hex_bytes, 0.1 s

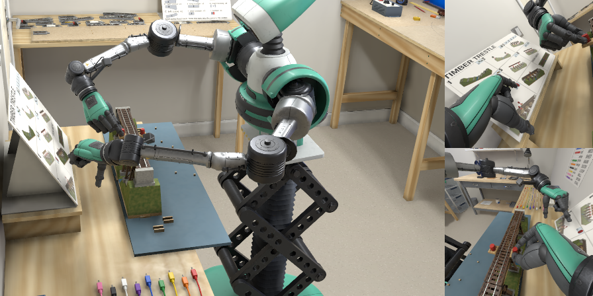R -261 804 1650, 59 80 8, 18 -4 -98, 2, tips 16 35 124, 16 59 126, 7 44 66, -10 42 59, -21 40 54. L -325 821 1438, -38 89 26, 74 46 -49, 67, tips 16 9 124, 15 -102 125, 6 -43 74, -10 -40 66, -22 -39 60. Base. Camera 981, 3 46 89, 100 -6 0

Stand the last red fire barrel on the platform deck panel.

80380380F800800800FFF8008008008008008008008008008008008008008008008008008008008008004E1800800800800800800800800800800800800800800800800800800
